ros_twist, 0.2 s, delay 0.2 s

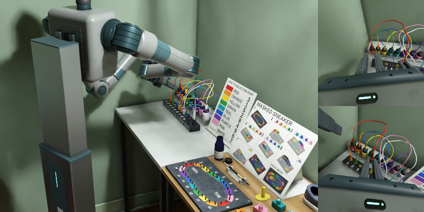R 699 16 993, 82 -14 -56, -9 -99 11, 12. L 751 144 1061, 72 -14 -68, -18 -98 1, 21. Base. Camera -1036 -1378 1813, 69 61 -39, 66 -75 -1

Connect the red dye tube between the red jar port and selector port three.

right_twist: {linear: {x: 0.056, y: 0.044, z: -0.197}, angular: {x: 0.31, y: 0.17, z: -0.32}}
right_gripper: {position: 0.000}
left_twist: {linear: {x: -0.033, y: 0.074, z: 0.013}, angular: {x: 0.08, y: -0.03, z: 0.16}}
left_gripper: {position: 0.021}
cmd_vel: {linear: {x: 0.000, y: 0.000}, angular: {z: 0.00}}
